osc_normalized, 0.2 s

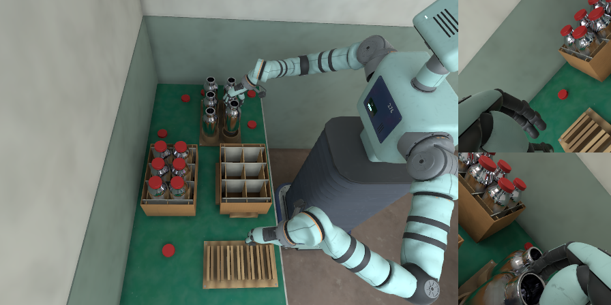R 545 -218 242, 1 0 -100, 100 3 1, 34, tips 13 13 104, 20 60 105, 5 59 105. L 502 376 311, 0 1 -100, -100 0 0, 16, tips 12 -26 105, 20 -54 105, 5 -54 106. Base. Camera 640 567 1086, -7 -54 -84, -100 3 6

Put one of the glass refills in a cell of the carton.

[-0.002, 0.013, 0.251, 0.000, 0.000, 0.000, 0.52, 0.007, 0.046, -0.031, 0.000, -0.031, -0.013, -0.003, -0.025, -0.013, 0.000, 0.000, 0.000, 0.000, 0.000, 0.000, 0.62, 0.000, 0.000, 0.000, 0.000, 0.000, 0.000, 0.000, 0.000, 0.000, 0.000, 0.000, 0.000]
